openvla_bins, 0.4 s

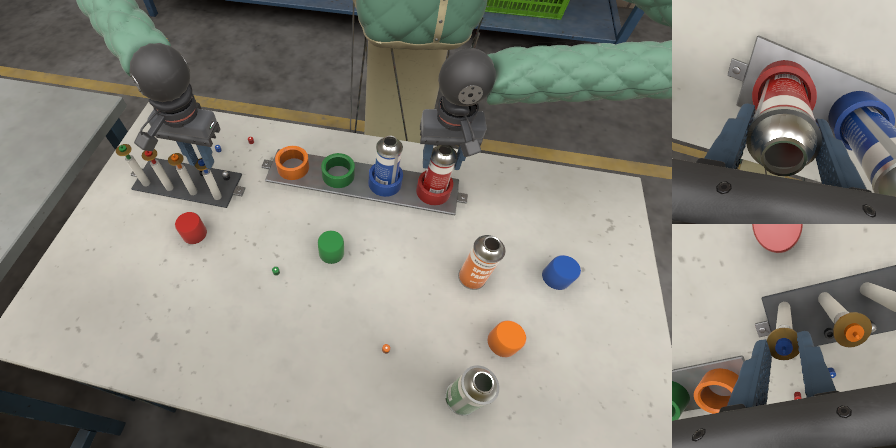R -273 -130 831, 3 53 85, -97 -19 15, 26. L 217 -127 843, 3 53 85, -100 -6 7, 53. Base. Camera 764, -3 -53 -85

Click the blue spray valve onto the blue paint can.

128 128 128 128 128 128 0 128 129 128 128 128 128 176 128 128 128
